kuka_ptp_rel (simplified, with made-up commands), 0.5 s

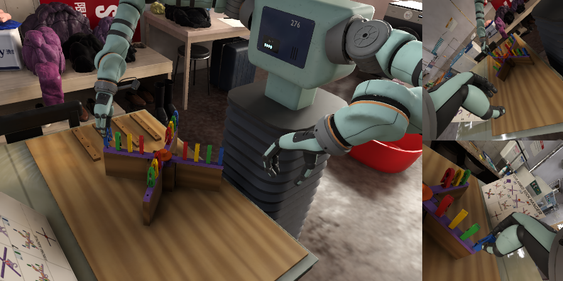R joints 85 57 -115 85 -55 11 146, 545 -209 173, 5 4 -100, 70 71 7, 5, tips 13 26 104, 13 50 106, 5 37 54. L joints 38 87 -32 103 141 -78 -28, 417 336 341, 0 -1 -100, -34 94 -1, 31, tips 12 -18 104, 18 -61 105, 4 -62 105. Torso joints 360. Base. Camera 831 577 703, -56 -62 -55, -78 62 9

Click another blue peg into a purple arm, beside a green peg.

R: PTP_REL {A1 -0.36, A2 0.03, A3 0.16, A4 -0.05, A5 0.03, A6 -0.13, A7 -0.21}
R: GRIP(0.0)
R: SET_thumb({thumb_x -0.2, thumb_y 1.3, thumb_z -0.6})
R: SET_index({index_x 0.5, index_y -1.4, index_z -0.5})
L: PTP_REL {A1 0.08, A2 -0.03, A3 -0.03, A4 0.05, A5 -0.07, A6 0.00, A7 0.11}
